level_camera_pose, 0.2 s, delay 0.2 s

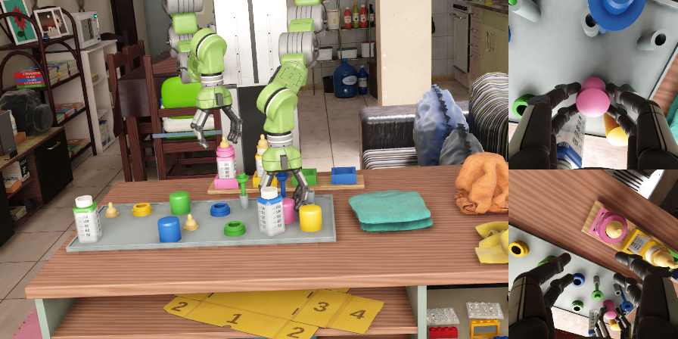R -133 432 1663, 0 100 -1, 92 0 40, 64, tips 18 -40 146, 18 40 146, -18 40 146, -18 -40 146. L 29 545 1438, 0 100 0, 99 0 11, 35, tips 18 26 147, 18 -26 147, -18 -27 147, -18 26 147. Base. Camera 594, -2 30 95, 100 8 0
R467608666500600499592500540064t500500500i500500500m500500500r500500500 L507636610500600500599500511035t500500500i500500500m500500500r500500500 B500500500

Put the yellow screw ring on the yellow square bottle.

R456609647500600500533500595064t500500501i500500501m500500501r500499500 L507632610500600500599500511016t500486495i500520493m500522493r500479493
